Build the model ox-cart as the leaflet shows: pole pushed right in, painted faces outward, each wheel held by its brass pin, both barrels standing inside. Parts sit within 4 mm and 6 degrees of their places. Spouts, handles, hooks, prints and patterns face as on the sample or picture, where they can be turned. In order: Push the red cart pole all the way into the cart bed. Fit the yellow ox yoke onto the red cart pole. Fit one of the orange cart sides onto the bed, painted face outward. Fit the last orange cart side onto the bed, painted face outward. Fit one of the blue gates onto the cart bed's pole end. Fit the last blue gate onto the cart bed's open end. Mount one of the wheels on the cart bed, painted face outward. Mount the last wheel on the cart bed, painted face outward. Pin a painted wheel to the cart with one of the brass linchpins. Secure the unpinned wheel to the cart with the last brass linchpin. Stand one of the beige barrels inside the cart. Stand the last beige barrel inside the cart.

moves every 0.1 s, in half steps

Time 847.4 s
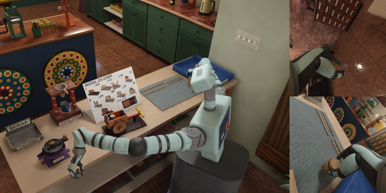C537 R609800717500600500409500542019t513517604i513559606m506537555e652780645 L427775445535592481561493579009t512476604i513445605m506463562e498726449

R466458463500498500500
R445456445
R434458433499496502500
R431464430e501502498
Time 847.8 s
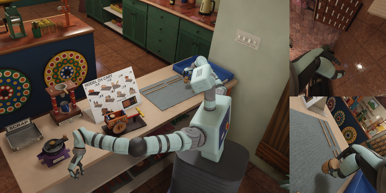C537 R598792707500600500409500541019t513517604i513559606m506537555e655779644 L427775445535592481561493579009t512476604i513445605m506463562e498726449

R429468429499496502500e495502503
R428470428e492496506
R428474428500496503500
R428474428
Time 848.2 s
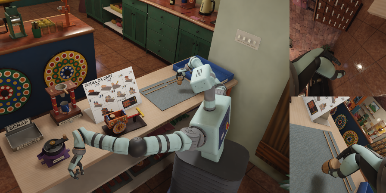C537 R580786690500600501408500538019t513517604i513559606m506537555e654778645 L427775445535592481561493579009t512476604i513445605m506463562e498726449

R426476426499496502500
R425478428e469482521
R426478429499496502500e461484522
R428478428e458478522
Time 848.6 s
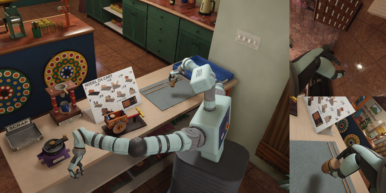C537 R563781674500600501407500536019t513517604i513559606m506537555e649774649 L427775445535592481561493579009t512476604i513445605m506463562e498726449

R428478428499498502500e451474524
R428478428499496502500e444476523
R426478426e435478521
R426480426500496503500e425482517
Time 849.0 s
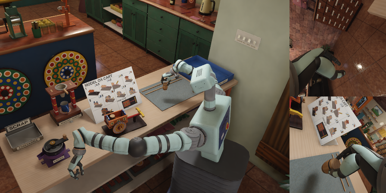C537 R547777658500600501406500534019t513517604i513559606m506537555e637767654 L427775445535592481561493579009t512476604i513445605m506463562e498726449

R425480428e417488514
R425480428499496502500e410490507
R426480426e405492500
R426480426500496503500e403494493
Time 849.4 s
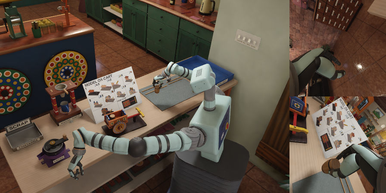C537 R530774642500600501405500532019t513517604i513559606m506537555e618764656 L427775445535592481561493579009t512476604i513445605m506463562e498726449

R428482428e401496487
R426482426499498502500e399494480
R425482428499496502500e400494472
R426482426e404492465
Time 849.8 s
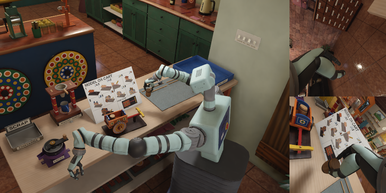C537 R515771628500600501405500530019t513517604i513559606m506537555e596762652 L426775445535592481561493579009t512476604i513445605m506463562e498726449

R428484428e407492458
R428484428500496503500
R428484428
R428486428
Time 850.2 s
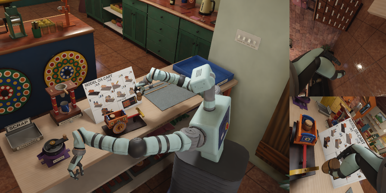C537 R497768610500600501404499528019t513517604i513559606m506537555e577759642 L426775445535592481561493579009t512476604i513445605m506463562e498726449

R428488428500498503500
R428490428500496503500
R428492428
R428494428499498502500
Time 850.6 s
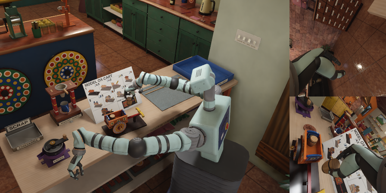C537 R480767594500600501404499527019t513517604i513559606m506537555e561754628 L426775445535592481561493579009t512476604i513445605m506463562e498726449

R429500429499496502500
R432508434
R449518452500498503500
R471524470
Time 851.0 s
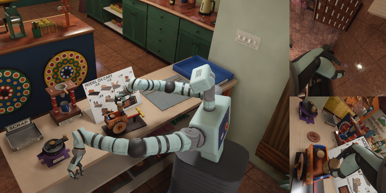C537 R466770581500600501403500525019t513517604i513559606m506537555e551751611 L426775444535592481561493579009t512476604i513445605m506463562e498726449

R488520487
R500512497
R504504501
hold
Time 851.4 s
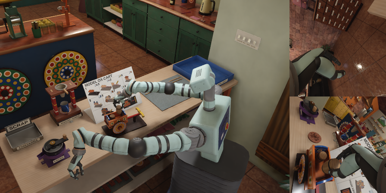C537 R465773580499600500403499525019t513517604i513559606m506537555e551752609 L426775445535592481561493579009t512476604i513445605m506463562e498726449

R503498500
hold
hold
hold
R507496504
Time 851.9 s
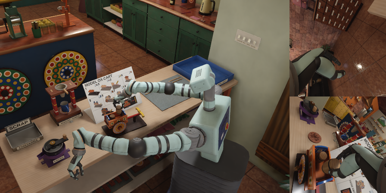C537 R465773580499600501403499525019t513517604i513559606m506537555e551752609 L426775445535592481561493579009t512476604i513445605m506463562e498726449

R507496504
R506496502
hold
hold
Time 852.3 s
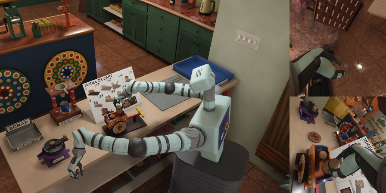C537 R465773580499600501403499525019t513517604i513559606m506537555e551753610 L426775445535592481561493579009t512476604i513445605m506463562e498726449

R503506500502500501500
R503518500
R503526500
R503528500t502508499m500500499
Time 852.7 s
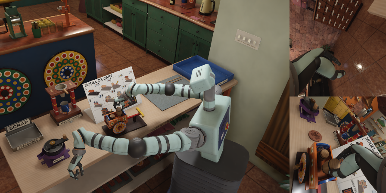C537 R465778580498600501403498525019t513517604i513559606m506537555e551755610 L426775445535592481561493579009t512476604i513445605m506463562e498726449

R504530501
R504532501
R504530501
R504528501
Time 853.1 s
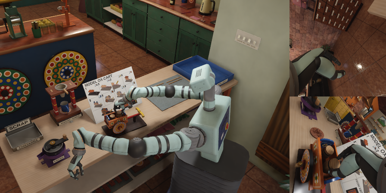C537 R465785580499600501403498525019t514516604i513559606m506537554e552759610 L426775445535592481561493579009t512476604i513445605m506463562e498726449

R503520500
R504512501
R504504501
hold
Rt500508499i501491498
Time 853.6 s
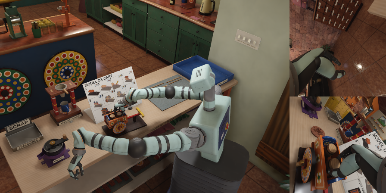C537 R465789580498600501403498525019t514516604i513559606m506537554e553761610 L426775445535592481561493579009t512476604i513445605m506463562e498726449

hold
Rt499506499i500493498 Lt501504500i500496500
Rt500502500i500498500 Lt501510500i500491500
Rt500499500i500501500 Lt501514500i500486500
Ri501502500 Lt500517500i500483500
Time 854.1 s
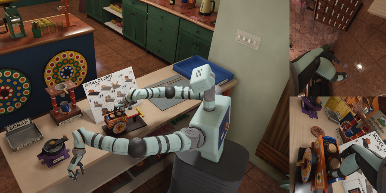C537 R465789580499600501403498525021t514515605i512560606m506537554e553761610 L426775445535592481561493579025t513486604i513435605m506463562e498726449

Rt500498500 Lt500513500i500487500
Rt500498500i500502500
Rt500494500i500507500m500500501
Rt500496500m500499504
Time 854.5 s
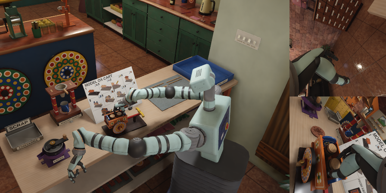C537 R465789580499600501403498525026t514512605i513565606m506537555e553761610 L426775445535592481561493579040t513497604i513425605m506463562e498726449

Rt499498500m500500505
Rm500500505
R504494501t499501500m500500504
R504484501m500500503
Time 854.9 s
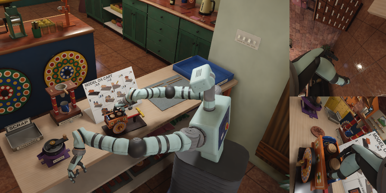C537 R465788580498600501403498525028t513511605i513568605m506536561e553761610 L426775445535592481561493579041t513497604i513424605m506463562e498726449

R503470500t500498500i500503500
R504458498t500492500i500508500
R507450498m500500501
R512438492
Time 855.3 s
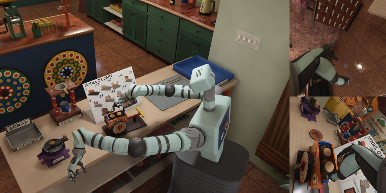C537 R466779580498600501403498525038t513505605i513575606m506536562e552757610 L426775445535592481561493579041t513497604i513424605m506463562e498726449

R520430480
R534432463
R546438450
R549444442
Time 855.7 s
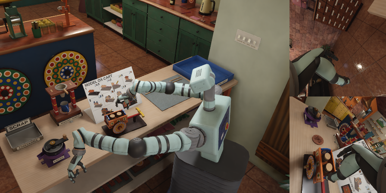C537 R473765571498600501403498525040t513503605i513575605m506536562e550751609 L426775445535592481561493579041t513497604i513424605m506463562e498726449

R549450442
R542462454
R530474468
R518484482
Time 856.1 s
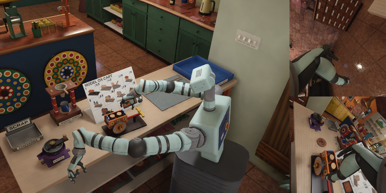C537 R480759562498600501403498525040t513503605i513575605m506536562e549747606 L426775444535592481561493579041t513497604i513424605m506463562e498726449

R511490491
R507494498
R506496500
hold
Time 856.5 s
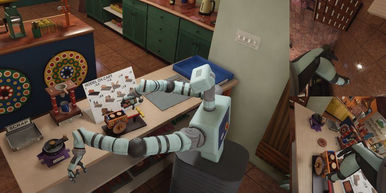C537 R481758561498600501403498525040t513503605i513575605m506536562e549746606 L426775445535592481561493579041t513497604i513424605m506463562e498726449

hold
hold
hold
hold
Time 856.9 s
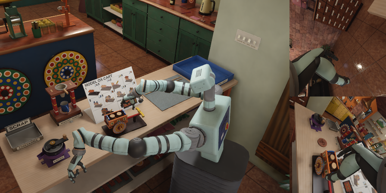C537 R481758561498600501403498525040t513503605i513575605m506536562e549746606 L426775445535592481561493579041t513497604i513424605m506463562e498726449

hold
hold
hold
hold
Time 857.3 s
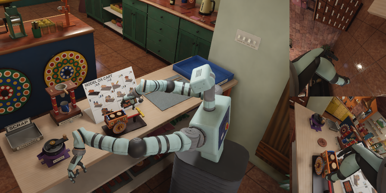C537 R481758561498600501403498525040t513503605i513575605m506536562e549746606 L426775445535592481561493579041t513497604i513424605m506463562e498726449

done
